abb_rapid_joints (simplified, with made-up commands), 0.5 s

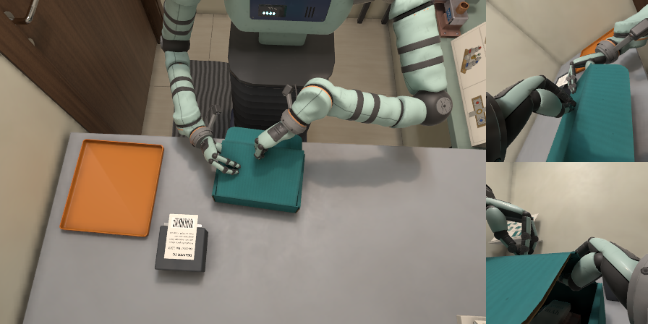R joints -5 19 -13 112 113 -24 -35, 424 -111 970, 40 86 -31, 76 -12 64, 4, tips 8 24 103, 17 37 104, 4 44 108. L joints 55 35 -61 123 52 -75 64, 389 -48 997, 15 -19 -97, -61 75 -25, 0, tips 11 -41 103, 18 -43 106, 4 -42 105. Torso joints 311. Base. Camera 695 -65 1779, -33 -3 -94, -6 100 -1
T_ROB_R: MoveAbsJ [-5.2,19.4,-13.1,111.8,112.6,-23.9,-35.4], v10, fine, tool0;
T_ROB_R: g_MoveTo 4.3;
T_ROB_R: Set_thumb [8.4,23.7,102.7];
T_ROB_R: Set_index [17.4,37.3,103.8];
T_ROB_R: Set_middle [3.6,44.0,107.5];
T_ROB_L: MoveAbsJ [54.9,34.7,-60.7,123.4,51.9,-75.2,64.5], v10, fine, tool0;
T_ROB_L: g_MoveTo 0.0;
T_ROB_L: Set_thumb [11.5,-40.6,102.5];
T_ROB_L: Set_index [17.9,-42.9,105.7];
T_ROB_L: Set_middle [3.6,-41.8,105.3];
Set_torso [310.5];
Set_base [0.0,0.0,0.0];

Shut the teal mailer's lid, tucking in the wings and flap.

T_ROB_R: MoveAbsJ [-2.9,22.6,-14.5,111.9,109.0,-22.3,-32.3], v30, fine, tool0;
T_ROB_R: g_MoveTo 0.0;
T_ROB_R: Set_thumb [19.4,54.3,88.0];
T_ROB_R: Set_index [14.6,16.0,90.0];
T_ROB_R: Set_middle [5.2,22.0,93.7];
T_ROB_L: MoveAbsJ [57.4,34.5,-58.8,130.0,54.8,-83.7,72.5], v100, fine, tool0;
T_ROB_L: Set_thumb [13.2,-45.1,100.5];
T_ROB_L: Set_index [17.0,-34.9,102.1];
T_ROB_L: Set_middle [3.3,-37.9,103.5];
